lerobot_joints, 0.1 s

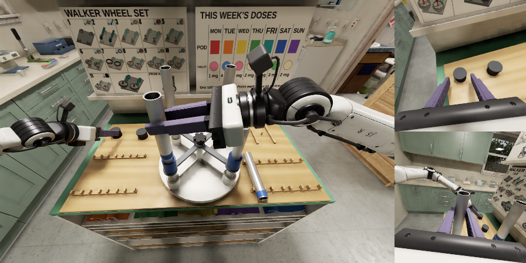R joints 72 47 -64 130 -91 33 -1, 378 69 306, 16 95 -26, 99 -17 0, 31. L joints 88 71 -105 101 -123 33 41, 608 366 66, 71 -12 -70, -17 -99 0, 64. Torso joints 380. Base. Head -3 44. Camera 152 -4 493, 72 -3 -69, -5 -100 0
{"right_j1.pos": 72.0, "right_j2.pos": 46.8, "right_j3.pos": -63.9, "right_j4.pos": 129.8, "right_j5.pos": -90.7, "right_j6.pos": 32.5, "right_j7.pos": -0.5, "right_grip.pos": 24, "left_j1.pos": 87.5, "left_j2.pos": 70.9, "left_j3.pos": -105.0, "left_j4.pos": 101.3, "left_j5.pos": -123.4, "left_j6.pos": 32.9, "left_j7.pos": 40.5, "left_grip.pos": 50, "t1.pos": 380.1, "forward.pos": 0.0, "left.pos": 0.0, "turn_left.pos": 0.0, "pan.pos": -2.8, "tilt.pos": 43.9}

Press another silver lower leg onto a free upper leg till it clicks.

{"right_j1.pos": 70.0, "right_j2.pos": 47.2, "right_j3.pos": -65.3, "right_j4.pos": 130.1, "right_j5.pos": -92.3, "right_j6.pos": 31.2, "right_j7.pos": -1.8, "right_grip.pos": 0, "left_j1.pos": 87.5, "left_j2.pos": 70.9, "left_j3.pos": -105.0, "left_j4.pos": 101.3, "left_j5.pos": -123.5, "left_j6.pos": 32.9, "left_j7.pos": 40.6, "left_grip.pos": 50, "t1.pos": 380.2, "forward.pos": -0.1, "left.pos": 0.0, "turn_left.pos": 0.0, "pan.pos": -2.9, "tilt.pos": 43.7}
